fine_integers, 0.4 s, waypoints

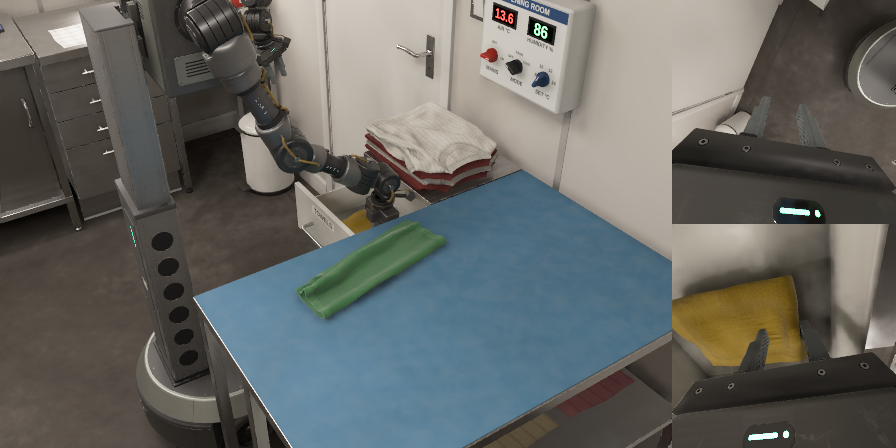R 479 -276 694, -1 8 -100, 4 -100 -8, 45. L 454 340 980, 26 0 -97, -91 -34 -24, 38. Base. Camera -402 -1751 1959, 36 73 -58, 88 -47 -4
47876,-27625,69353,-30567,-575,124,4481,45376,34024,97994,-24377,17070,-3281,3812,0,0,0

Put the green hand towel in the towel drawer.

47914,-28471,70037,-31139,-595,56,5481,45383,34027,97989,-24378,17070,-3280,3812,-2,0,-1
